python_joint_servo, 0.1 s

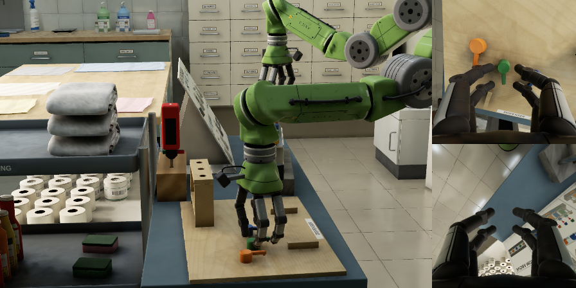R joints 34 -1 40 76 114 155 28, 433 -436 170, 0 0 -100, 63 78 0, 30, tips 19 -23 146, 18 23 147, -18 23 147, -18 -23 147. L joints 19 -11 48 54 144 111 -116, 463 327 37, -1 0 -100, 48 -88 0, 34, tips 18 25 147, 18 -25 147, -18 -25 147, -18 25 147. Torso joints 792. Base. Camera 433 1471 519, 9 -96 -26, -100 -9 -1
right.servo_j([0.594, -0.009, 0.703, 1.322, 1.981, 2.711, 0.497])
right.gripper.move(0.030)
right.move_thumb(0.019, -0.023, 0.146)
right.move_index(0.018, 0.023, 0.147)
right.move_middle(-0.018, 0.023, 0.147)
right.move_ring(-0.018, -0.023, 0.147)
left.servo_j([0.328, -0.191, 0.839, 0.940, 2.511, 1.940, -2.024])
left.gripper.move(0.034)
left.move_thumb(0.018, 0.025, 0.147)
left.move_index(0.018, -0.025, 0.147)
left.move_middle(-0.018, -0.025, 0.147)
left.move_ring(-0.018, 0.025, 0.147)
torso.move(0.792)
base.move(0.000, 0.000, 0.000)

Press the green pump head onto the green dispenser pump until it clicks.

right.servo_j([0.595, -0.009, 0.702, 1.323, 1.982, 2.710, 0.497])
left.servo_j([0.331, -0.183, 0.812, 0.937, 2.536, 1.900, -2.014])
left.move_thumb(0.018, 0.026, 0.147)
left.move_middle(-0.018, -0.026, 0.147)
left.move_ring(-0.018, 0.026, 0.147)
